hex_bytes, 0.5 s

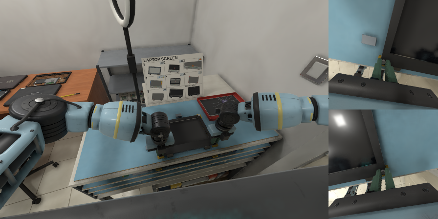R 255 554 330, 0 100 0, 98 -1 21, 11. L -18 552 269, 0 100 0, 98 0 22, 11. Base. Head -8 45. Camera 589, 0 71 71, 100 0 0

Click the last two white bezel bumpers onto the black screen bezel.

80080080A8008087FBCE47FD80180D81B808800C3C800800800800800
